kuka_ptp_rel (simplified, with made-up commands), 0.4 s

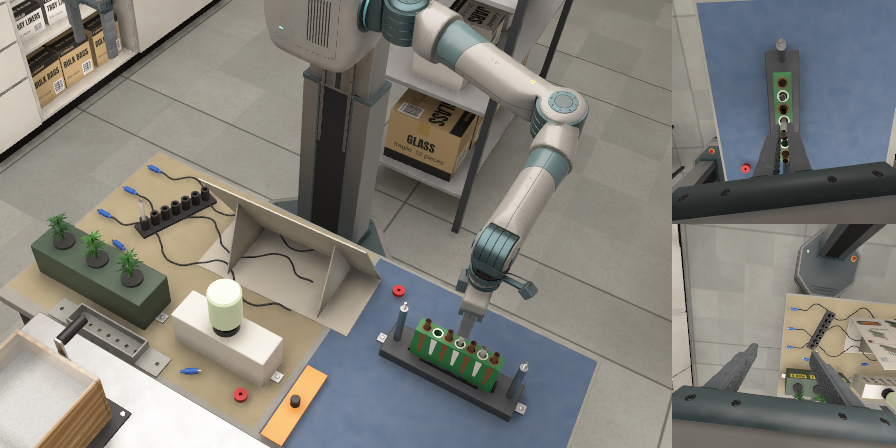R joints 112 59 -91 117 -71 101 -120, 495 -322 439, 0 0 -100, 0 100 0, 90. L joints 84 79 -97 81 91 -77 -80, 514 680 183, 0 0 -100, 99 16 0, 12. Torso joints 814. Base. Camera 1415 825 1414, -59 -31 -74, -54 84 7

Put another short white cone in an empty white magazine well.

R: PTP_REL {A1 -0.03, A2 0.06, A3 -0.01, A4 0.12, A5 -0.04, A6 -0.06, A7 0.04}
L: PTP_REL {A1 -0.62, A2 -0.98, A3 -3.44, A4 -1.08, A5 0.82, A6 3.98, A7 -0.21}
L: GRIP(9.3)
